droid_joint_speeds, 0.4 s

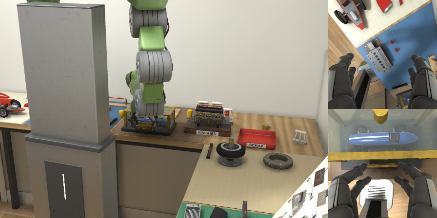R joints -31 -39 58 79 142 95 -92, 413 -45 46, 34 1 -94, 9 -100 2, 67, tips 18 -41 147, 18 41 147, -18 36 147, -18 -36 147. L joints 38 12 64 34 125 142 -119, 481 507 208, 0 0 -100, 90 -44 0, 126, tips 18 74 147, 18 -74 147, -18 -74 147, -18 74 147. Torso joints 778. Base. Camera -1172 -695 733, 89 31 -34, 33 -94 0

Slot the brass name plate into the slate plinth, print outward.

[-0.02, 0.04, -0.04, -0.04, -0.01, -0.04, 0.04, 0.59, 0.000, 0.000, 0.000, 0.000, 0.000, 0.000, 0.000, 0.000, 0.000, 0.000, 0.000, 0.000, 0.00, 0.00, 0.00, 0.00, 0.00, 0.00, 0.00, 0.00, 0.000, 0.000, 0.000, 0.000, 0.000, 0.000, 0.000, 0.000, 0.000, 0.000, 0.000, 0.000, 0.000, 0.000, 0.000, 0.000]
